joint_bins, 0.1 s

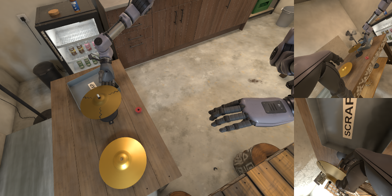R joints 1 42 64 117 -49 83, 498 -464 923, 79 58 21, 20 8 -98, 37, tips 15 21 124, 23 72 126, 5 73 125, -13 73 122, -34 75 110. L joints 7 3 116 54 -87 -48, 477 113 1043, 16 -35 -92, -40 83 -38, 96, tips 15 12 123, 26 -105 124, 5 -106 125, -16 -106 122, -40 -102 103. Torso joints 594. Base. Camera 767 18 1448, -48 -35 -81, -51 86 -7

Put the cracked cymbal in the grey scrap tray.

132 126 126 124 127 129 76 128 129 128 128 127 128 128 127 128 128 127 128 128 127 128 128 128 128 128 128 128 255 128 128 128 128 128 128 128 128 128 128 128 128 128 128 128 128 128 128 128
